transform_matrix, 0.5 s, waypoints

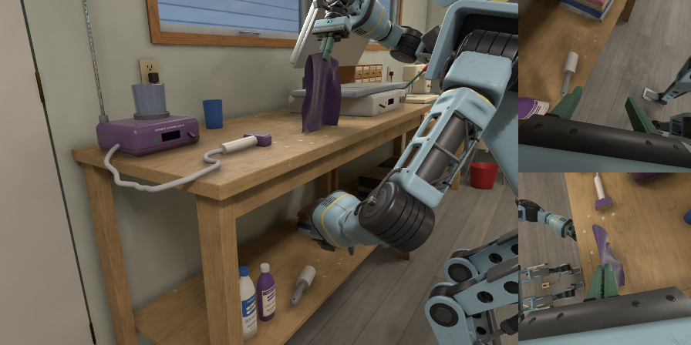R 552 3 1092, 1 50 -87, 100 -2 0, 2. L 417 155 530, 14 -62 -77, -98 -20 -1, 78. Camera -20 1035 1064, 61 -74 -28, -78 -63 -4
right matrix: 0.020 1.000 0.013 0.552 0.867 -0.024 0.499 0.003 0.499 0.001 -0.867 1.092; gripper: 0.002
left matrix: 0.143 -0.980 0.135 0.417 -0.761 -0.196 -0.618 0.155 0.632 -0.014 -0.775 0.530; gripper: 0.078

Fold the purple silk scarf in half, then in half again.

right matrix: 0.005 1.000 0.004 0.486 0.867 -0.006 0.499 0.010 0.499 0.001 -0.867 1.094; gripper: 0.003
left matrix: 0.143 -0.980 0.135 0.417 -0.762 -0.196 -0.617 0.155 0.632 -0.014 -0.775 0.530
